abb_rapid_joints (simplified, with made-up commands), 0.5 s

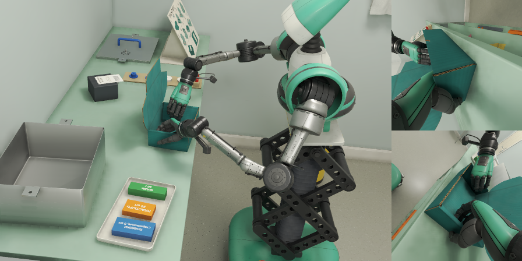R joints 64 45 -65 100 76 -62 -42, 514 -95 849, 23 -13 -97, 9 99 -11, 34, tips 15 25 124, 21 74 125, 4 73 125, -12 71 122, -28 73 109. L joints 23 34 -25 109 52 -51 -87, 560 118 847, 80 2 -60, 7 99 12, 3, tips 13 -36 123, 17 -54 125, 3 -54 125, -13 -53 121, -27 -51 109. Torso joints 237. Base. Camera 387 1567 1814, 3 -85 -53, -99 -7 7
T_ROB_R: MoveAbsJ [63.7,44.6,-64.6,100.4,76.2,-62.2,-42.4], v10, fine, tool0;
T_ROB_R: g_MoveTo 33.8;
T_ROB_R: Set_thumb [15.3,25.1,123.6];
T_ROB_R: Set_index [20.8,74.5,125.0];
T_ROB_R: Set_middle [4.4,73.4,124.8];
T_ROB_R: Set_ring [-12.3,70.9,121.7];
T_ROB_R: Set_little [-27.7,73.2,109.0];
T_ROB_L: MoveAbsJ [23.4,33.7,-25.3,108.6,51.7,-51.2,-86.7], v10, fine, tool0;
T_ROB_L: g_MoveTo 3.4;
T_ROB_L: Set_thumb [13.3,-35.5,123.3];
T_ROB_L: Set_index [16.7,-54.2,125.0];
T_ROB_L: Set_middle [2.8,-53.6,124.7];
T_ROB_L: Set_ring [-12.7,-52.8,121.0];
T_ROB_L: Set_little [-27.2,-50.9,108.7];
Set_torso [236.8];
Set_base [0.0,0.0,0.0];

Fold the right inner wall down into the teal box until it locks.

T_ROB_R: MoveAbsJ [61.1,46.5,-62.4,100.0,80.4,-58.4,-46.4], v30, fine, tool0;
T_ROB_R: g_MoveTo 11.5;
T_ROB_R: Set_thumb [15.8,33.9,122.5];
T_ROB_R: Set_index [20.9,65.9,123.9];
T_ROB_R: Set_middle [4.4,67.4,124.5];
T_ROB_R: Set_ring [-12.3,66.5,121.7];
T_ROB_R: Set_little [-27.8,68.6,109.0];
T_ROB_L: MoveAbsJ [22.2,33.5,-25.5,107.3,51.6,-47.6,-89.4], v20, fine, tool0;
T_ROB_L: g_MoveTo 0.0;
T_ROB_L: Set_thumb [19.1,-66.8,108.2];
T_ROB_L: Set_index [20.0,-36.9,117.2];
T_ROB_L: Set_middle [4.1,-44.7,120.6];
T_ROB_L: Set_ring [-12.2,-49.9,119.7];
T_ROB_L: Set_little [-27.1,-50.6,108.5];
